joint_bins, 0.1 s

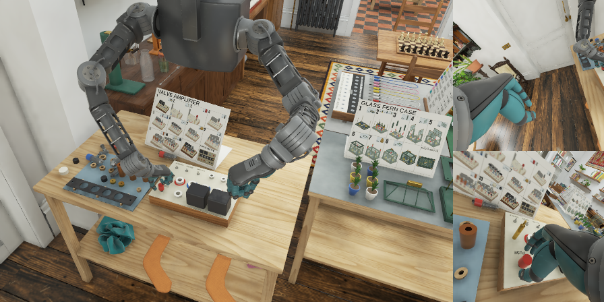R joints 68 15 -121 69 -54 58 67, 369 -48 912, -4 -2 -100, -86 52 2, 42, tips 15 18 124, 24 75 125, 6 75 125, -10 40 66. L joints 61 42 -30 61 84 -89 -54, 652 371 1289, 2 -5 -100, -49 87 -5, 4, tips 15 -33 124, 16 -61 125, 7 -43 74, -10 -40 66. Torso joints 598. Base. Camera 1247 519 1936, -74 -24 -63, -33 94 3

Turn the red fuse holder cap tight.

128 128 128 128 128 128 126 87 128 128 128 128 128 128 128 128 128 128 128 128 128 128 128 128 128 128 128 13 128 128 128 128 128 128 128 128 128 128 128 128 128 128 128 128
